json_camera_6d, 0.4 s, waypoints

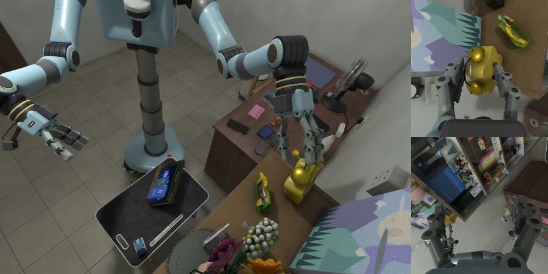R -353 41 612, 68 65 34, -26 -22 94, 104. L 206 46 484, 13 99 4, -55 4 83, 51. Camera 1898, 12 -56 -82
{"right": {"position": [-0.353, 0.041, 0.612], "rotation": [-0.689, 0.725, -0.022, -0.258, -0.218, 0.941], "gripper": 0.104}, "left": {"position": [0.206, 0.046, 0.484], "rotation": [-0.823, 0.128, -0.553, -0.553, 0.038, 0.832], "gripper": 0.051}}

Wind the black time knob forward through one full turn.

{"right": {"position": [-0.353, 0.041, 0.612], "rotation": [-0.689, 0.724, -0.022, -0.258, -0.217, 0.941], "gripper": 0.104}, "left": {"position": [0.205, 0.052, 0.492], "rotation": [-0.800, 0.125, -0.587, -0.596, -0.054, 0.801], "gripper": 0.051}}
